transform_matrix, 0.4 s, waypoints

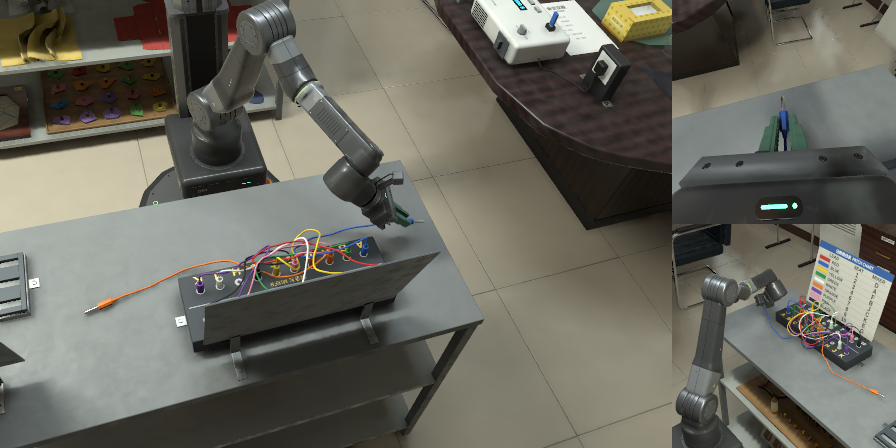R 606 339 68, 15 73 -67, 98 -20 0, 14. Base. Camera 1375 -250 1232, -54 29 -79, 33 94 12
matrix: 0.131 0.980 0.148 0.606 0.657 -0.198 0.727 0.339 0.742 0.002 -0.670 0.068; gripper: 0.014
base: 0.000 0.000 0.000

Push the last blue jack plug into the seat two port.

matrix: -0.105 0.993 -0.061 0.594 0.867 0.121 0.484 0.325 0.488 -0.002 -0.873 0.156; gripper: 0.000
